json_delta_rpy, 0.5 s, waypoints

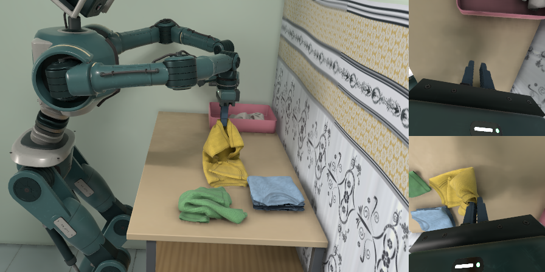R 511 -9 154, 0 0 -100, -6 100 0, 4. L 536 200 156, 9 0 -100, 97 -22 9, 15. Base. Camera 336 -1390 646, 8 93 -37, 100 -6 6

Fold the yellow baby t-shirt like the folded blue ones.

{"right": {"position": {"x": -2.0, "y": 16.5, "z": -3.6}, "grip": 0.02}, "left": {"position": {"x": 3.0, "y": 7.1, "z": 2.0}}, "base": {"forward": 0.0, "left": -0.2, "turn_left": 0.0}}
